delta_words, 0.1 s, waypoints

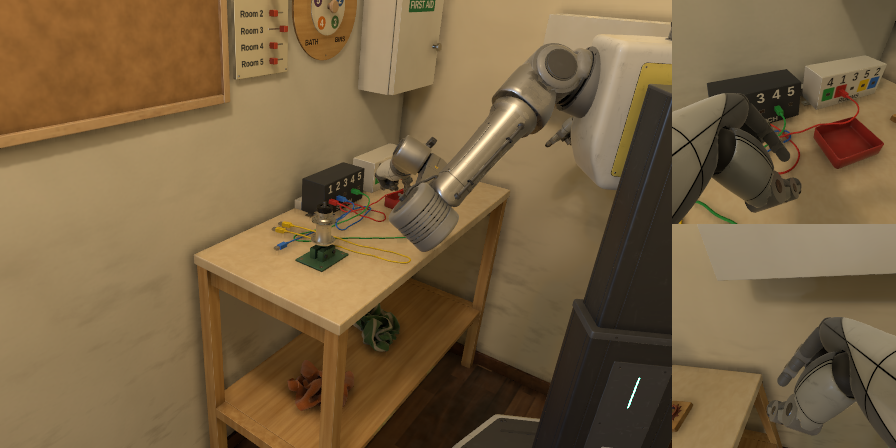R 676 428 1538, -49 77 42, 65 0 76, 9, tips 16 32 134, 17 69 136, 6 47 80, -11 43 72. L 215 553 1408, 39 82 41, 72 1 -69, 11, tips 15 -31 134, 17 -70 135, 7 -47 80, -11 -43 71. Base. Camera 1511, 2 43 90, 100 -5 0

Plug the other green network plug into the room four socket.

R away 1 close 1t500500500i500499500m500500500r500500499 L right 7 down 11 near 15 cw 10 close 1t500498500i501502499m500500500r500500499 B500500500
